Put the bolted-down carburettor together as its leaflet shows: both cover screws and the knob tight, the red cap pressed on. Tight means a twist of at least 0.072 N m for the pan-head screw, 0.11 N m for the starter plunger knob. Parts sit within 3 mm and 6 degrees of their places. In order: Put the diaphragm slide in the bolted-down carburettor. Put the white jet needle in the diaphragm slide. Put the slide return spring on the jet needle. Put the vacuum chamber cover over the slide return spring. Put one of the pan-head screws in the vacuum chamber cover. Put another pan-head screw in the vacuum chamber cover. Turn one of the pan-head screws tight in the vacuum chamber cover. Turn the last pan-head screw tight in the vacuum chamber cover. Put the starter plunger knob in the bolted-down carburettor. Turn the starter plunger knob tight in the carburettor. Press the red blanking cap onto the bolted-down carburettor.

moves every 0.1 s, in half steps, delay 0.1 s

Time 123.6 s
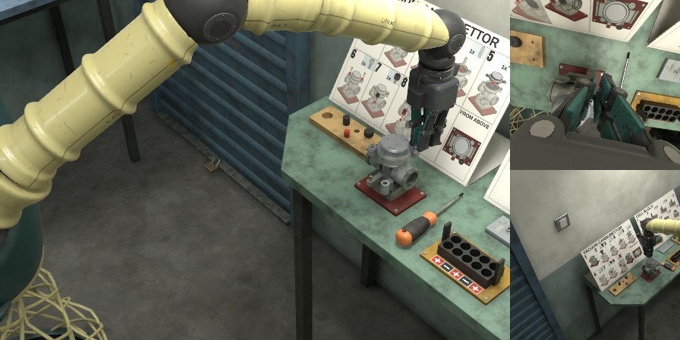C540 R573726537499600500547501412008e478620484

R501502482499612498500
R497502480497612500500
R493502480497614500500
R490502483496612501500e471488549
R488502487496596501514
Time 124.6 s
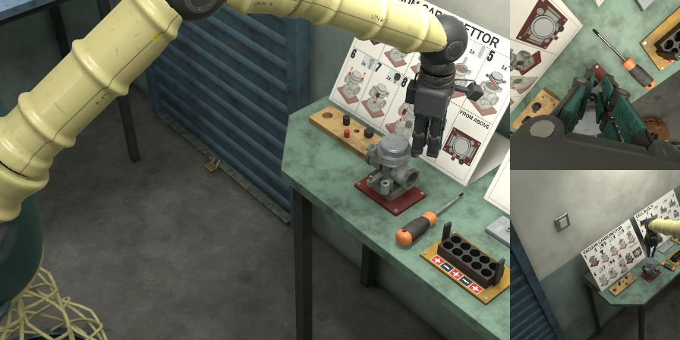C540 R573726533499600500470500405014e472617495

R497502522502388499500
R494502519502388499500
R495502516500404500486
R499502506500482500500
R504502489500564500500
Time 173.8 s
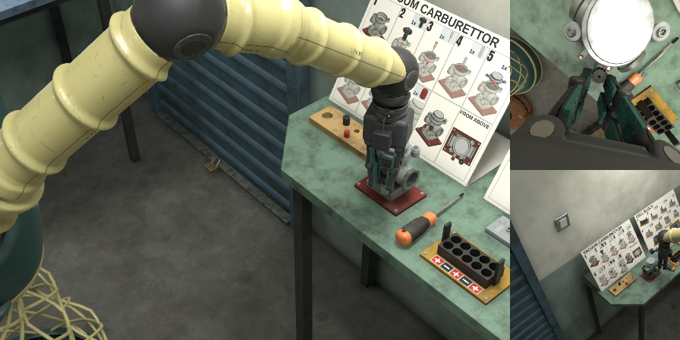C540 R551733519500600500592500460021e472609457

R500510500
R498510501
R498508501
hold
hold
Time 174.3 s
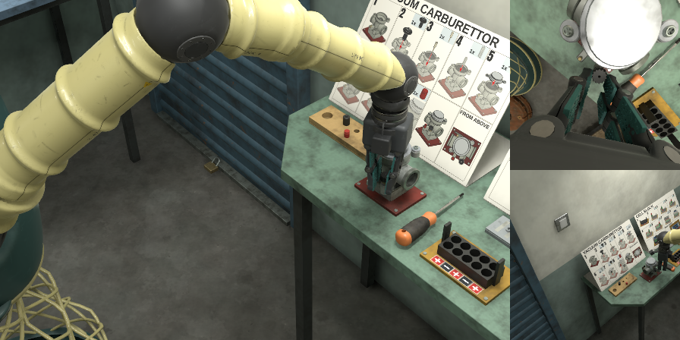C540 R551735519500600500592500460021e473610457

R494502505500534500500
R489502508500570500500
R488502514497584500500
R491502512497570500514
R500502503500502500505
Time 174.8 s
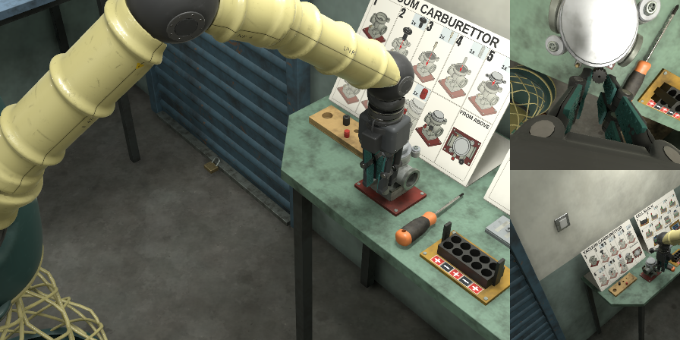C540 R549735520500600500568500427021e469607466

R508502494500430500508e525524444
R515500486501394502500e536536418
R517500490501388502500e537540422
R518500497500388500500e534544432
R516498501500404500470e528540447
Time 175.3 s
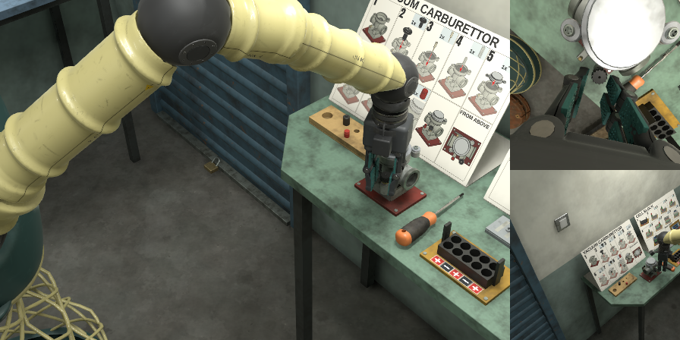C540 R551736519499600500596501472030e474612455

R503500500500482500500
R488500501500564500500
R479496508499604498500
R480496510499612498500
R484500509499612498500
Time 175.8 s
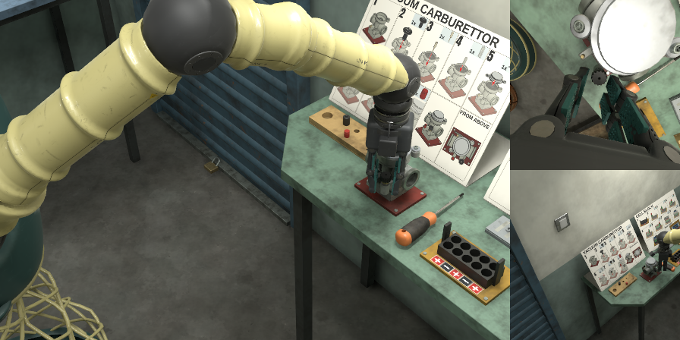C540 R551736519500600500595500468030e474612456

R487500510500596500500e473474565
R494500502498518501505
R504500492500436503510
R512500489501394502500
R517500490501388502500
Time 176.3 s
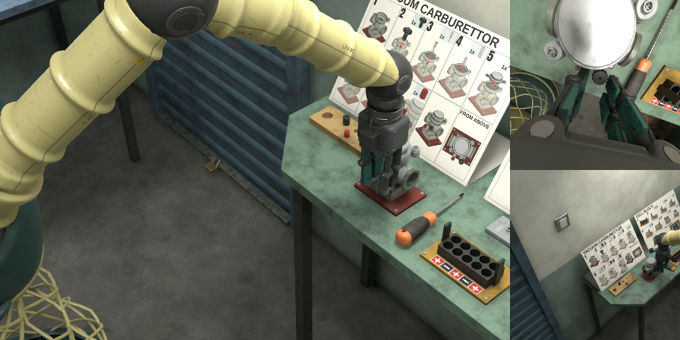C540 R549736520500600500576500435031e470608463

R518500497500388500500
R516498501500404500470e530542443
R503500500500482500500
R488502501500566500500
R481500504499604498500
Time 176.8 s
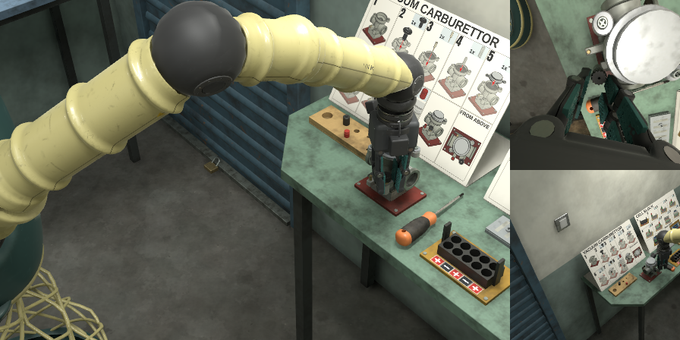C540 R553736519499600500600501506021e477616449

R479500508499612498500
R481500512500614500500
R485498514498598501515
R495498504498520501506
R505498494498436501509e522520449
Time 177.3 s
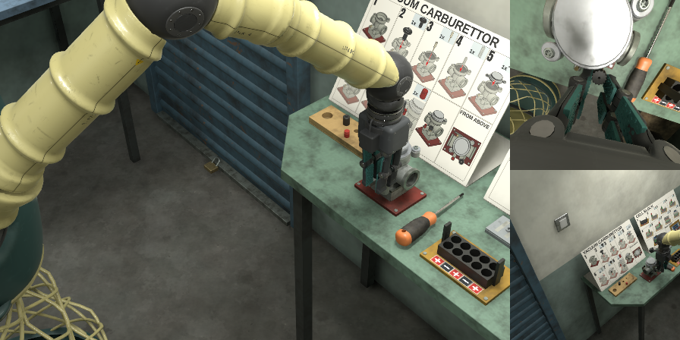C540 R549736521500600500561500421021e469606468

R515500484501396502500
R517502490501390502500
R517500500500390500500
R514498502500404500470
R502500499500482500500
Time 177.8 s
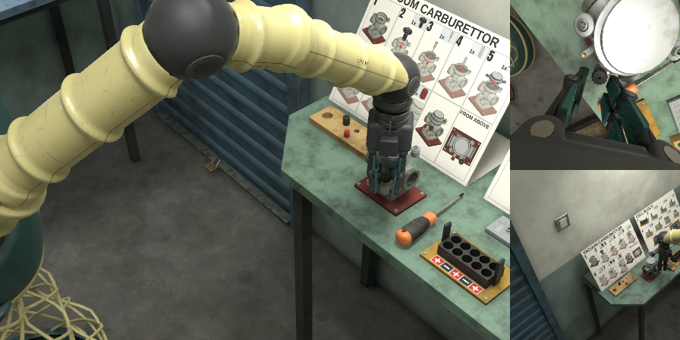C540 R552736519500600500600500492030e476615452

R490500500500564500500
R480498507499604498500e471462554
R480498510499614498500e466462565
R481498512500612500500e465462576
R487498512500598500514e469470573
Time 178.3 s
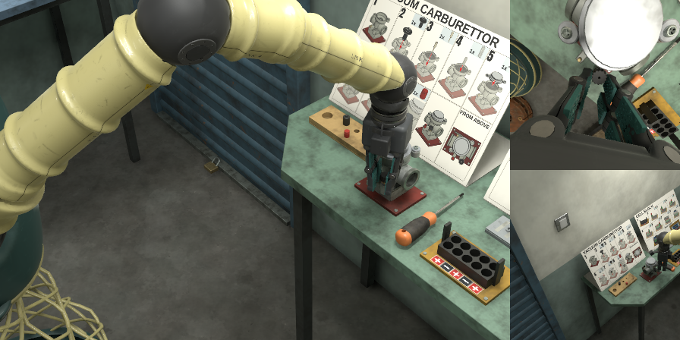C540 R550736519500600500586500449021e472610459

R495498504500520500505
R505498494501436502509
R516500485501396502500
R518500491500388500500
R516500498500388500500
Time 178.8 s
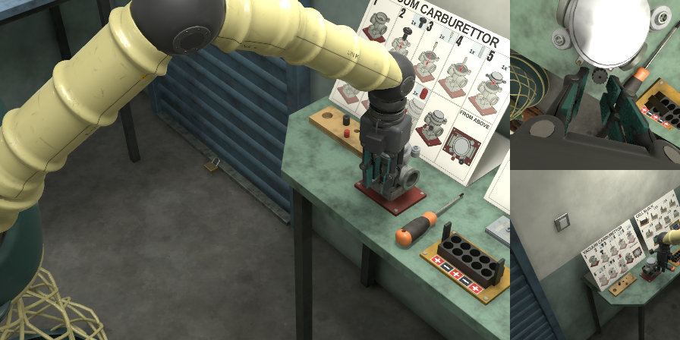C540 R550736519500600500588500452030e472610458

R516498501500404500470e531542444
R503500498500482500500e509512486
R488502501500566500500
R481500504499606498500
R480500510497612500500
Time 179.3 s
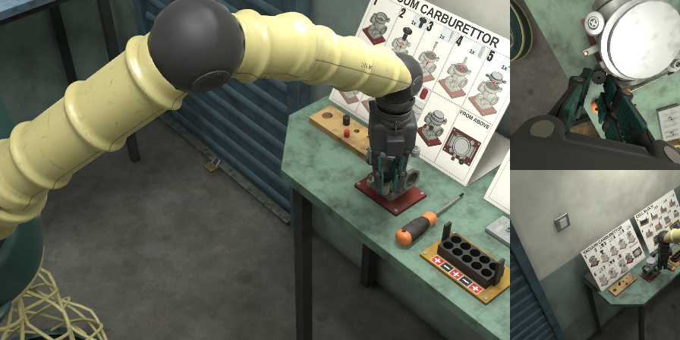C540 R552736519500600501599500488021e476615451

R481500512498614501500
R486500511498598501514
R495500504498520501505e495496514
R507500492500438500503
R516500485501398502500
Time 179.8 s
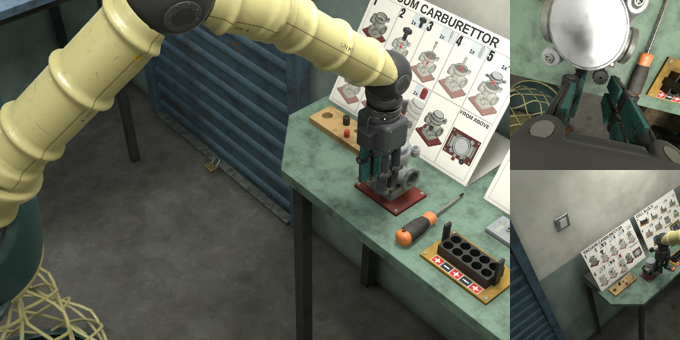C540 R549736521500600500564500423029e469607466

R518500491501388502500
R516500498500388500500
R514498499500404500470e528540444
R502500499500482500500
R488500501500566500500
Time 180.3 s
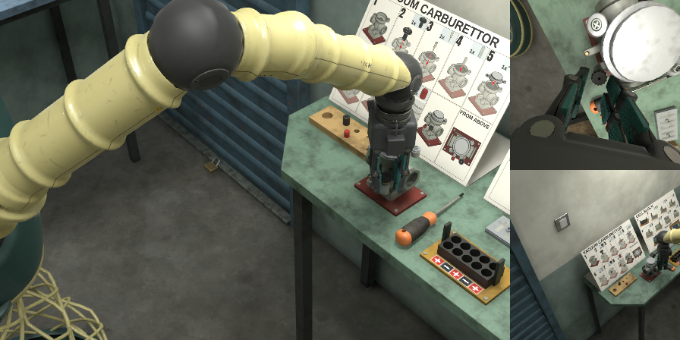C540 R553736519500600500600500509030e478617449

R480500507499604498500
R480500510499612498500
R482500513500614500500
R485500514500606500500e468470574
R491498512498566501500e480484547
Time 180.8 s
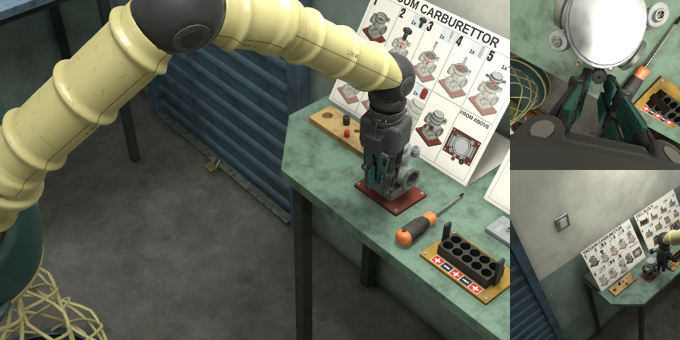C540 R549736520500600501574500432021e471608463

R496498505498526501500e493496518
hold
hold
R504498495500454500514
R510498490500406500509
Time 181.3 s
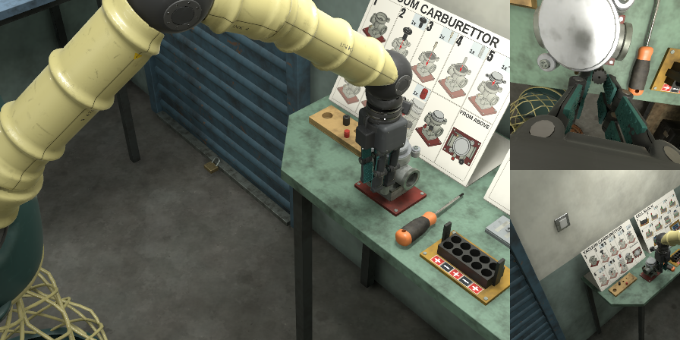C540 R549736521500600500550500414021e468606469

R514500489502388499500
R517502492501388502500
R518500497501388502500
R516498498500404500470
R502500499500482500500e506508485
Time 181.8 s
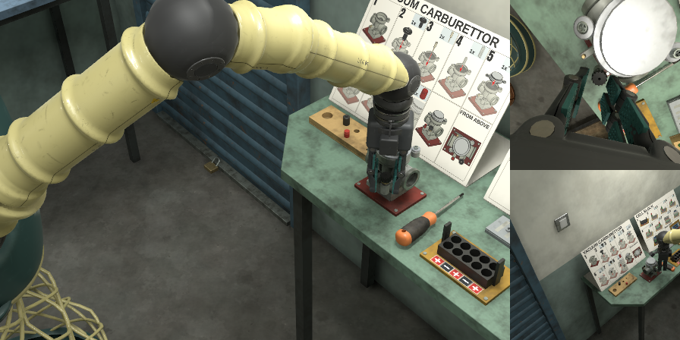C540 R552736519499600500600501493030e476615451

R487500502499564498500
R481500504499604498500
R480500507500614500500
R481500512500614500500
R487500512498598501514e471472569
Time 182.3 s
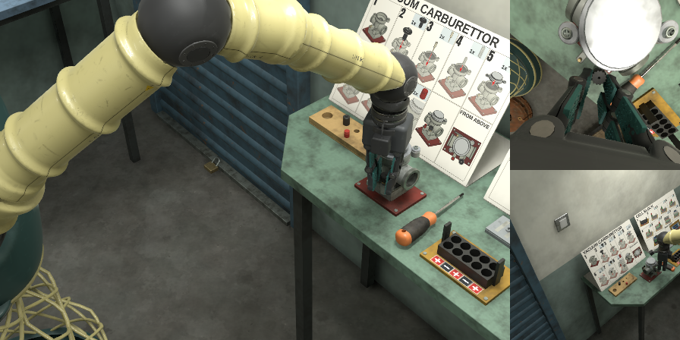C540 R550736519500600500586500449021e473610458

R495500504498520501505e496498511
R507498492500436500507
R515500484501396502500
R517500490501390502500
R516500498500390500500
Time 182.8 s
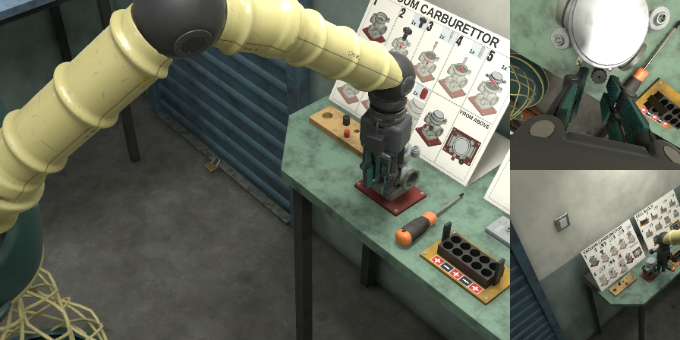C540 R550736519500600500588500453030e473611457

R516498501500404500470
R503500500500480500500e508510487
R488500501500564500500
R481500504499606498500
R480500510499614498500
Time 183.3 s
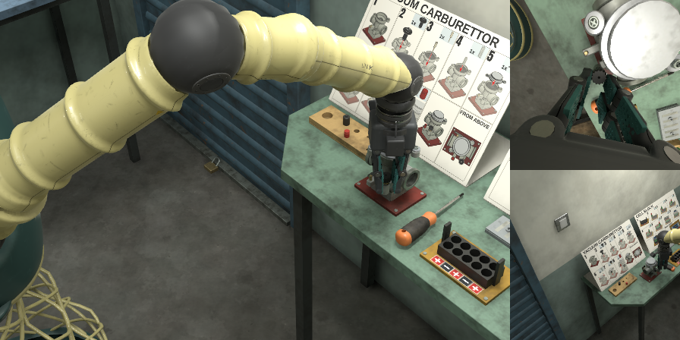C540 R552736519499600500599501489021e476615451

R482500513498614501500e466462575
R487500512498598501514e472472566
R495500504500520500506e494496512
R507500492500436500506
R515500484501396502500
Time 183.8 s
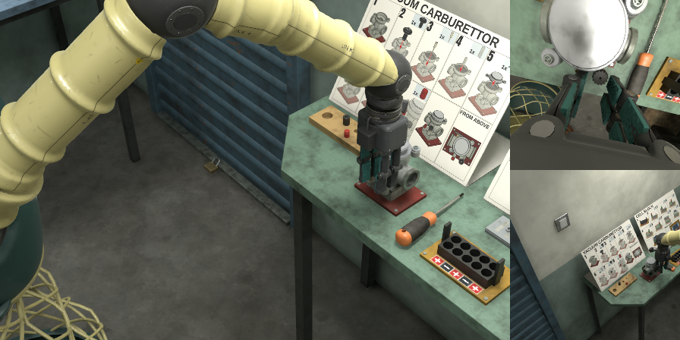C540 R549736521500600500564500423030e470607465

R517500490501388502500
R516500498500390500500
R516498501500404500470e529542448
R503498500500480500500e509512486
R488500501500566500500
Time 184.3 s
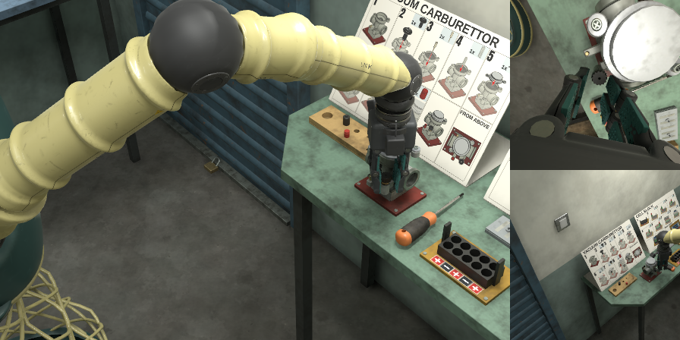C540 R553736519500600500600500509027e478618448

R481500504499606498500
R479500508499614498500
R481500512498614501500
R486500511498598501514e473472568
R495500504498520501506
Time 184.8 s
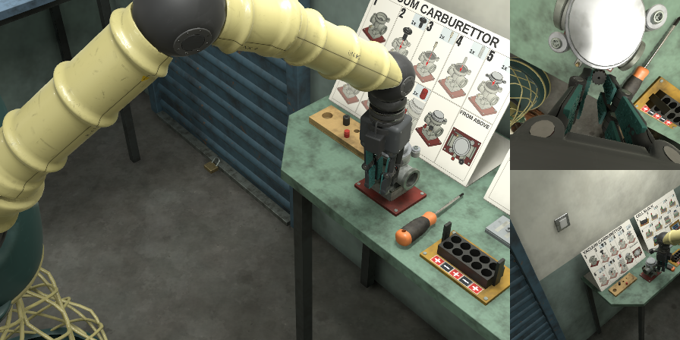C540 R550736520500600501574500432020e471608462

R505500494498438501508
R515500486501398502500
R517500490501390502500
R518500497500388500500
R516498501500404500470e529542446
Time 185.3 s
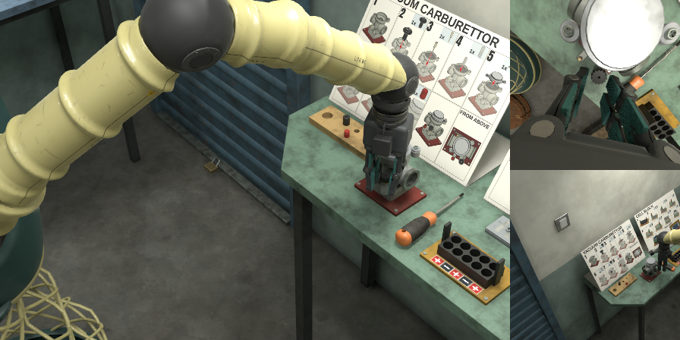C540 R551736519499600500596501472030e475613453

R502500499500482500500
R487500500502566499500
R481500504499604498500
R480500507497614500500
R481500512498614501500
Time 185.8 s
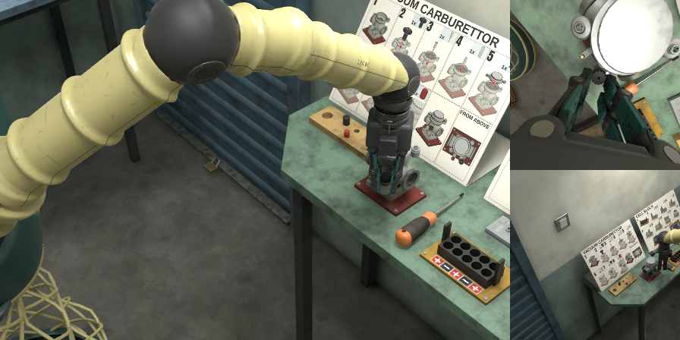C540 R551736519500600501595500469021e475613453

R486500511498600501514e470470570
R494500502498522501505e495496514
R505500494500438500505
R515500486500398500500
R517502490500390500500
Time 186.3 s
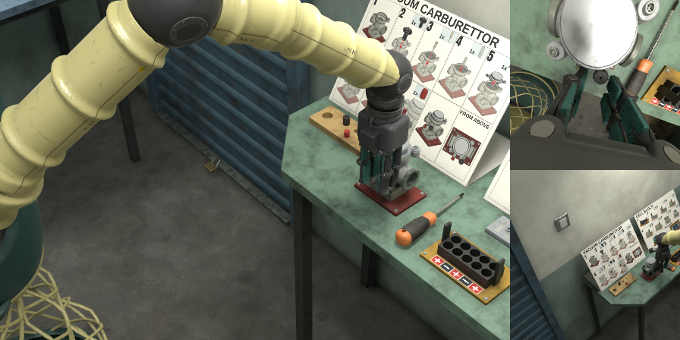C540 R549736520500600500576500435030e471609460

R516500498500388500500
R514498499500404500470e530544443
R504498499500482500500
R488500501500564500500
R481500504500604500500
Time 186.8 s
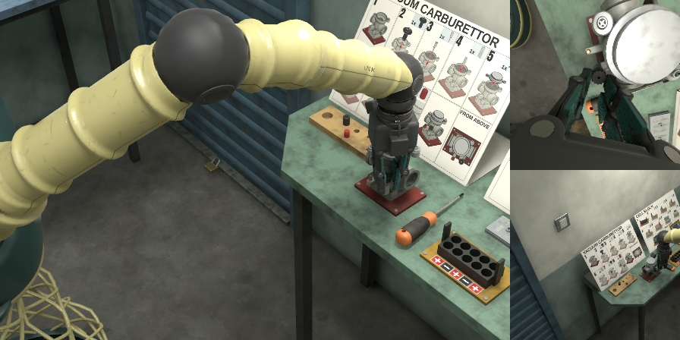C540 R553736519500600500600500505021e478618447

R479500508500614500500
R481500512498614501500
R485500514498600501514
R495500504498520501505e495496514
R507498492498438501505
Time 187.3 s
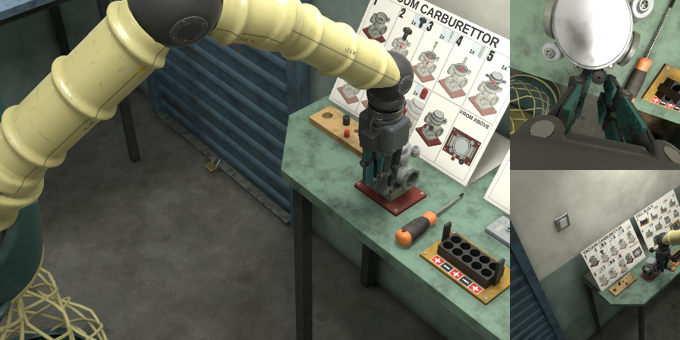C540 R549736521500600500562500421026e470607465

R515500484501398502500
R517502490501390502500
R516500498500388500500e534548432
R514498502500404500470
R504500499500482500500
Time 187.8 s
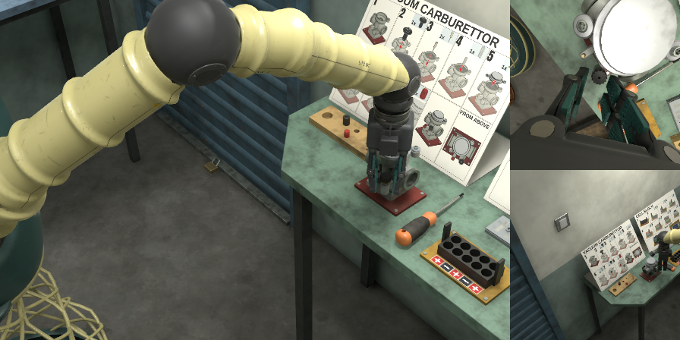C540 R552736519500600500600500492031e477616449

R488500501500564500500
R481500504499604498500
R479500508499614498500e466454568
R481500512499616498500e466458575
R485500514498606501500
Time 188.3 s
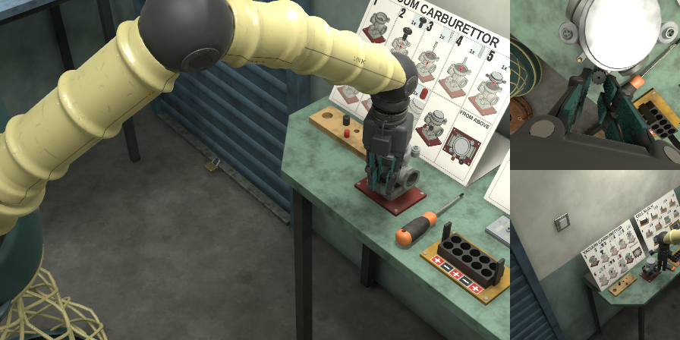C540 R550736520500600501586500450021e473611456

R490500510498566501500
R495500504498526501500
hold
hold
R501500494500454500515
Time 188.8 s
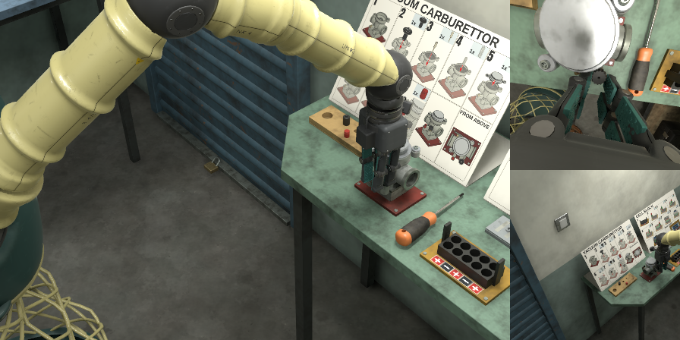C540 R549736521500600500551500414021e469607466

R507500490500408500509
R512500489500390500500
R517500492500390500500
R518500497501388502500e536550431
R516498498501404502470e529546446
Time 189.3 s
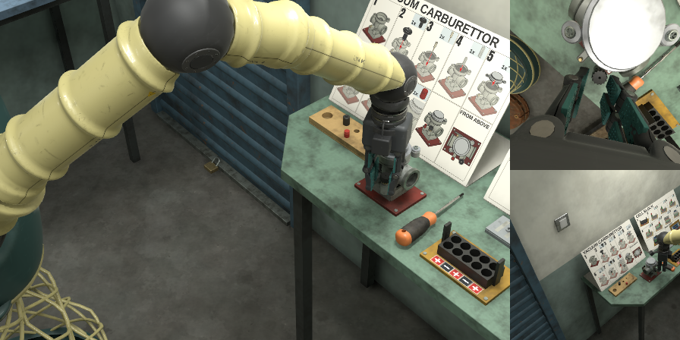C540 R551736519500600500596500472030e475613453

R503500498500482500500e506510488
R487500502499566498500
R479500506499606498500
R480500507498612501500
R481500512498614501500e468462574
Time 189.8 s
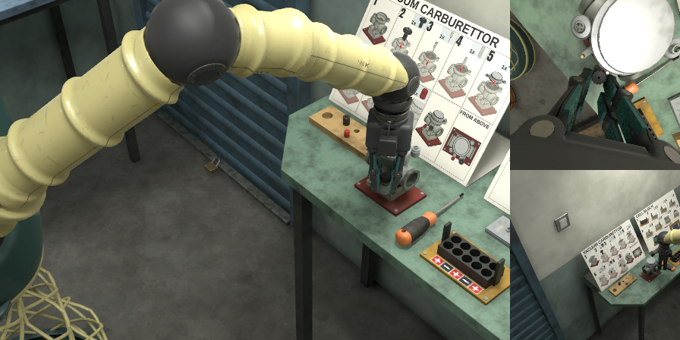C540 R551736519500600500595500469021e475613452

R487500512498598501514
R495498504498522501505
R505500494500438500509
R515500486501396502500
R517500490500388500500
